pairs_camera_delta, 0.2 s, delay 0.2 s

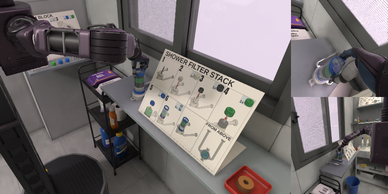R -31 -115 933, 1 81 58, 50 -51 70, 51, tips 13 9 105, 20 73 105, 5 73 105, -8 35 47, -18 35 43. Base. Camera 587, -1 -81 -58

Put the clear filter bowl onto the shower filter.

position x=+0 y=+0 z=+0 rotation rx=+0.1 ry=+30.3 rz=+21.9 grip=-15 thumb thumb_x=+1 thumb_y=+18 thumb_z=-3 index index_x=-1 index_y=-9 index_z=+0 middle middle_x=+0 middle_y=-11 middle_z=-2 ring ring_x=+0 ring_y=+0 ring_z=+0 little little_x=+1 little_y=-1 little_z=+1 | base forward=+0 left=+0 turn_left=+0.0
